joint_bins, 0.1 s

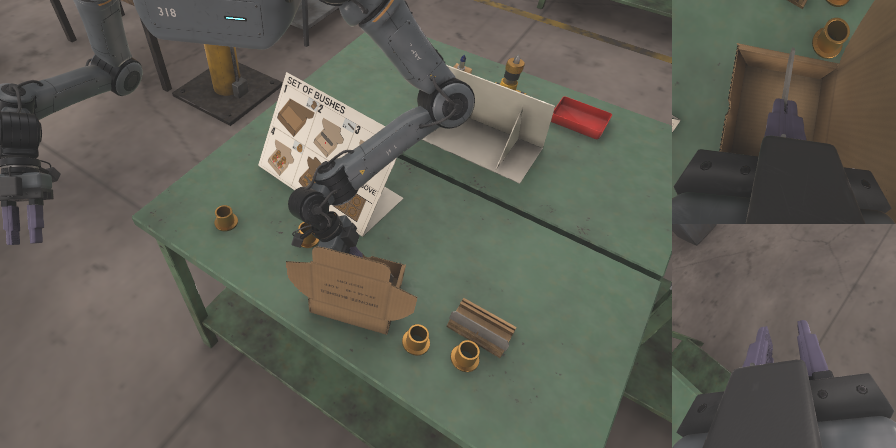R joints -17 10 23 126 -56 -44 36, 453 -296 328, 76 20 -61, 26 -97 0, 32. L joints -1 47 -57 110 19 -97 122, 278 343 138, 8 57 -82, 99 -14 0, 2. Torso joints 720. Base. Camera 923 388 1093, -62 -10 -78, -17 99 1

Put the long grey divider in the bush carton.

128 128 128 128 128 128 128 86 128 125 127 122 128 132 128 0 128 128 128 128
